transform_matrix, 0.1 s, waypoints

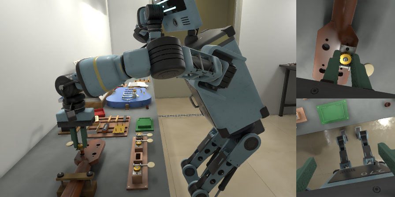R 299 16 339, 0 0 -100, 0 -100 0, 110. L 593 393 94, -1 0 -100, 100 -4 -1, 19. Base. Camera 375 1026 430, -3 -96 -28, -100 4 -4
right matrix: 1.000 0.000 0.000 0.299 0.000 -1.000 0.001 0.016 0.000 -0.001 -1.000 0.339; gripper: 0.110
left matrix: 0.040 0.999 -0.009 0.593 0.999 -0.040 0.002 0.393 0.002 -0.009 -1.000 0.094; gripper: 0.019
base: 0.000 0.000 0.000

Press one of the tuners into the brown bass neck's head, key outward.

right matrix: 1.000 -0.001 0.000 0.299 -0.001 -1.000 0.001 0.016 0.000 -0.001 -1.000 0.339
left matrix: 0.039 0.999 -0.009 0.593 0.999 -0.039 0.002 0.393 0.001 -0.009 -1.000 0.094; gripper: 0.000
